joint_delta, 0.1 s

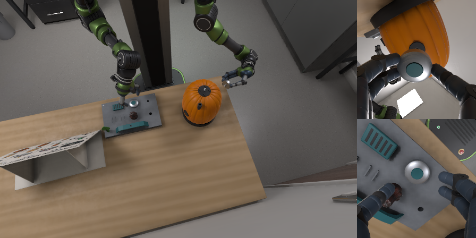R joints -24 -20 123 -37 -86 -115, 357 -169 92, 0 0 -100, -71 70 0, 62, tips 0 -40 146, 12 39 146, -12 39 146. L joints 60 2 58 106 -99 128, 392 330 103, 41 -91 0, 79 35 50, 41, tips 0 28 145, 12 -30 146, -12 -30 146. Torso joints 701. Base. Camera 840 -44 959, -35 9 -93, 23 97 1

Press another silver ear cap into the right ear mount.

R499499491499508506501t500499500i500500500m500500500 L501500500500499501485t500477493i500518496m500523494 B500500500
